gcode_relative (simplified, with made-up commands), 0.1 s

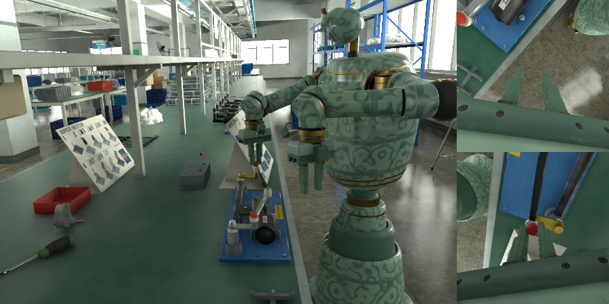R 452 34 143, -1 0 -100, 96 27 -1, 17. L 412 444 182, -1 0 -100, -96 -26 1, 33. Base. Camera 760 1255 500, -16 -96 -25, -98 18 -4

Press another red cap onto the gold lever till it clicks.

T1 G91 G1 X0.5 Y0.2 Z-3.1 A0.0 B0.0 C0.0 S0.1
